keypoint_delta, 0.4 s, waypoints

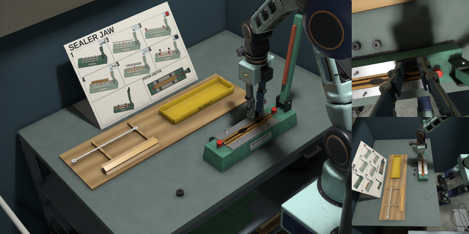R 168 1060 1379, 0 100 0, 73 0 68, 30. Base. Camera 1151, -5 61 79, 100 8 0

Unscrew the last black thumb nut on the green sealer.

R499500500488500542513500456 B500500500
